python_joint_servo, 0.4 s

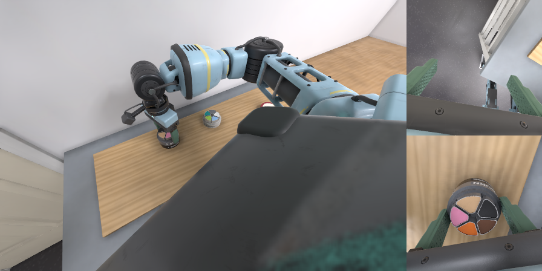R joints 114 41 -87 110 -95 91 155, 478 -172 856, -1 -1 -100, 100 6 -1, 77. L joints 6 114 39 132 115 -85 53, 359 318 998, -1 0 -100, 0 -100 0, 110. Torso joints 360. Base. Head -46 54. Camera 180 -52 1251, 41 -42 -81, -72 -70 0
right.servo_j([1.986, 0.713, -1.511, 1.919, -1.652, 1.594, 2.709])
right.gripper.move(0.077)
left.servo_j([0.111, 1.990, 0.682, 2.297, 2.010, -1.483, 0.930])
left.gripper.move(0.110)
torso.move(0.360)
base.move(0.000, 0.000, 0.000)
head.move(-0.800, 0.949)

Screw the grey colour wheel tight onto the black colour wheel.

right.servo_j([1.981, 0.714, -1.512, 1.922, -1.658, 1.590, 2.720])
right.gripper.move(0.096)
